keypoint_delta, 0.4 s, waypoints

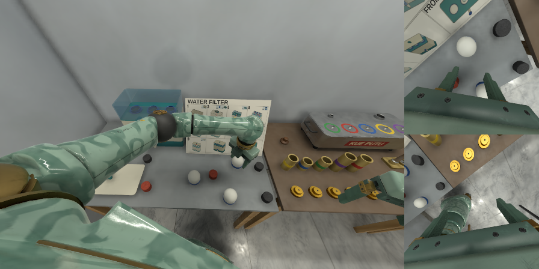R 420 369 86, 0 100 0, 91 0 -41, 110. L 164 527 319, 1 100 0, 61 0 -79, 57. Base. Head 24 48. Camera 639, 0 74 67, 100 0 0

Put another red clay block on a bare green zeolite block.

R500499501 L507507495501501500500501499 B500500500
